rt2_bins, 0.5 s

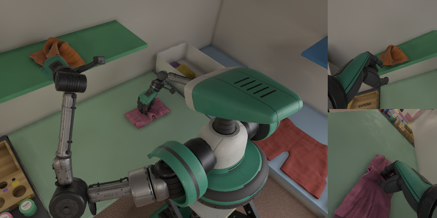R 540 -83 19, -1 1 -100, -2 100 1, 5, tips 16 41 122, 21 60 125, 4 62 125, -12 57 122, -27 58 110. L 517 309 470, 46 -22 -86, -89 -12 -45, 20, tips 15 -23 124, 15 -71 126, 6 -44 74, -10 -40 66, -21 -39 60. Base. Camera -160 515 1015, 48 -50 -72, -65 -76 9

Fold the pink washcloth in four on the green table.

0 128 128 142 128 128 128 255 128 129 128 128 127 128 128 127 128 128 127 128 128 127 128 128 128 128 128 128 128 202 128 128 128 128 128 128 128 128 128 128 128 128 128 128 128 128 128 128
